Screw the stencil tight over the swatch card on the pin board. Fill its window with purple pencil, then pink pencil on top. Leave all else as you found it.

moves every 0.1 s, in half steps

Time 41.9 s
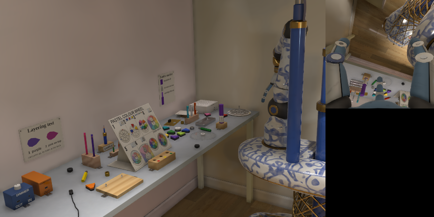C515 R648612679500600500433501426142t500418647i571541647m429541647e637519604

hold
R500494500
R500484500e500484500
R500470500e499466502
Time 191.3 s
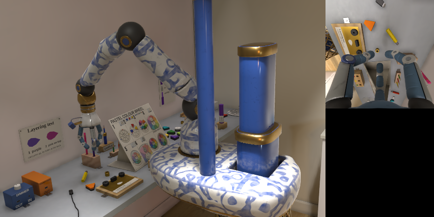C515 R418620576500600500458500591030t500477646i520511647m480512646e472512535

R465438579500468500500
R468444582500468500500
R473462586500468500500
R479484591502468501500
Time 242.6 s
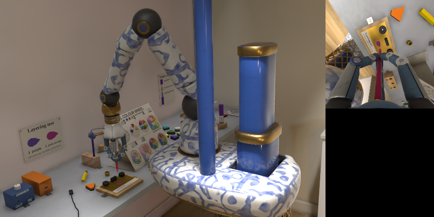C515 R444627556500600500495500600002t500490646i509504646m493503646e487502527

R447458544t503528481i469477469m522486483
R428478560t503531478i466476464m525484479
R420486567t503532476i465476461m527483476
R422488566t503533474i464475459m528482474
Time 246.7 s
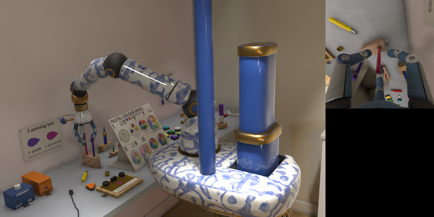C515 R401628615500600500496500600043t500470646i525515646m475515646e454538561

R500414500
R500422500e512476492
R500436500
R500456500
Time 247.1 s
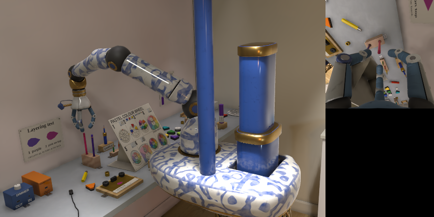C515 R401612615500600500496500600045t500469646i526515646m474515647e457532559

hold
hold
hold
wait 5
R500498500
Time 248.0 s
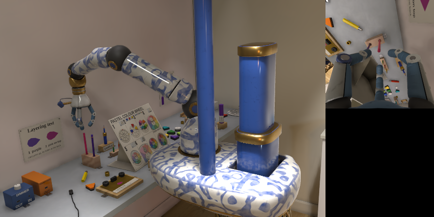C515 R401611615500600500496500600045t500469646i526515646m474515647e458532559

hold
hold
hold
hold
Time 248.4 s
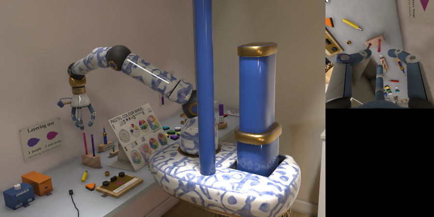C515 R401611615500600500496500600045t500469646i526515646m474515647e458532559

hold
hold
hold
hold
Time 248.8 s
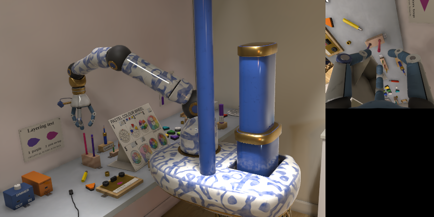C515 R401611615500600500496500600045t500469646i526515646m474515647e458532559

done
